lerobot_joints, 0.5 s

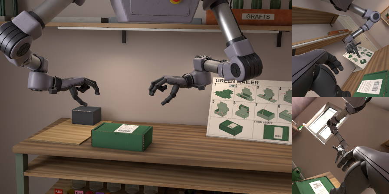R joints -32 16 126 90 -82 -89, 189 -84 210, 4 64 -76, -6 76 64, 52, tips 15 13 124, 23 80 126, 5 80 126, -11 40 66, -27 37 59. L joints -35 46 115 125 -58 -102, 222 198 211, 13 -66 -74, -15 73 -67, 52, tips 15 -13 124, 24 -80 126, 5 -80 125, -11 -40 66, -27 -38 59. Torso joints 623. Base. Camera -1328 380 495, 95 -26 -18, -26 -97 2
{"right_j1.pos": -31.9, "right_j2.pos": 16.0, "right_j3.pos": 125.7, "right_j4.pos": 90.1, "right_j5.pos": -81.9, "right_j6.pos": -89.2, "right_grip.pos": 54, "right_thumb_x.pos": 14.9, "right_thumb_y.pos": 13.1, "right_thumb_z.pos": 124.4, "right_index_x.pos": 23.5, "right_index_y.pos": 80.0, "right_index_z.pos": 125.6, "right_middle_x.pos": 5.0, "right_middle_y.pos": 80.2, "right_middle_z.pos": 125.6, "right_ring_x.pos": -11.3, "right_ring_y.pos": 40.1, "right_ring_z.pos": 66.3, "right_little_x.pos": -27.0, "right_little_y.pos": 37.2, "right_little_z.pos": 59.3, "left_j1.pos": -34.9, "left_j2.pos": 46.4, "left_j3.pos": 115.4, "left_j4.pos": 125.1, "left_j5.pos": -58.1, "left_j6.pos": -102.1, "left_grip.pos": 54, "left_thumb_x.pos": 14.8, "left_thumb_y.pos": -13.3, "left_thumb_z.pos": 124.3, "left_index_x.pos": 23.5, "left_index_y.pos": -80.4, "left_index_z.pos": 125.7, "left_middle_x.pos": 5.0, "left_middle_y.pos": -80.1, "left_middle_z.pos": 125.4, "left_ring_x.pos": -11.3, "left_ring_y.pos": -40.4, "left_ring_z.pos": 65.9, "left_little_x.pos": -27.0, "left_little_y.pos": -37.5, "left_little_z.pos": 59.5, "t1.pos": 623.0, "forward.pos": 0.0, "left.pos": 0.0, "turn_left.pos": 0.0}

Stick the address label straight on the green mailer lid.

{"done": true}
